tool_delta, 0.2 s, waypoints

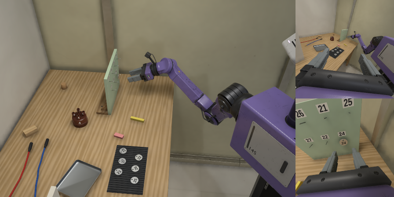R -88 950 1258, -92 39 10, 11 0 99, 46. L 128 735 348, -33 15 93, 94 -6 35, 94. Base. Camera 1057, 0 66 75, 100 0 0

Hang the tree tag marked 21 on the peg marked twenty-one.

R498500490500500500500 L500500500 B500500500
